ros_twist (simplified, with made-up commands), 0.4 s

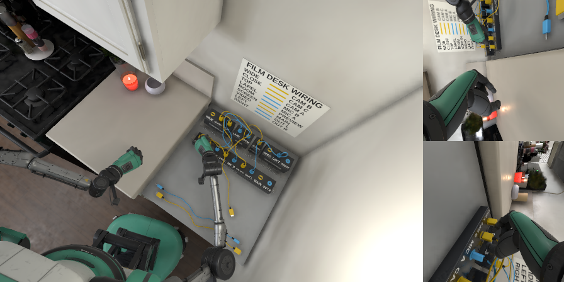R 651 -246 62, 69 -26 -68, 33 94 -3, 14, tips 14 26 124, 15 68 125, 6 42 69, -10 41 62, -22 40 55. L 476 47 134, 61 43 -67, -58 82 0, 10, tips 15 -29 124, 15 -64 126, 6 -44 74, -10 -40 66, -21 -39 59. Base. Camera 285 -280 1028, 36 2 -93, 27 -96 8

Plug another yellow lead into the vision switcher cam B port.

right_twist: {linear: {x: 0.002, y: 0.002, z: 0.029}, angular: {x: 0.04, y: -0.03, z: 0.07}}
right_gripper: {position: 0.013}
right_thumb: {thumb_x: 0.000, thumb_y: 0.000, thumb_z: 0.000}
right_index: {index_x: 0.000, index_y: 0.000, index_z: 0.000}
right_middle: {middle_x: 0.000, middle_y: -0.001, middle_z: 0.005}
right_ring: {ring_x: 0.000, ring_y: 0.001, ring_z: 0.008}
right_little: {little_x: 0.002, little_y: -0.002, little_z: 0.008}
left_twist: {linear: {x: 0.000, y: 0.000, z: 0.000}, angular: {x: 0.00, y: 0.00, z: 0.00}}
left_gripper: {position: 0.009}
left_thumb: {thumb_x: 0.000, thumb_y: 0.000, thumb_z: 0.000}
left_index: {index_x: 0.000, index_y: 0.000, index_z: 0.000}
left_middle: {middle_x: 0.000, middle_y: 0.000, middle_z: 0.000}
left_ring: {ring_x: 0.000, ring_y: 0.000, ring_z: 0.000}
left_little: {little_x: 0.000, little_y: 0.000, little_z: 0.000}
cmd_vel: {linear: {x: 0.000, y: 0.000}, angular: {z: 0.000}}
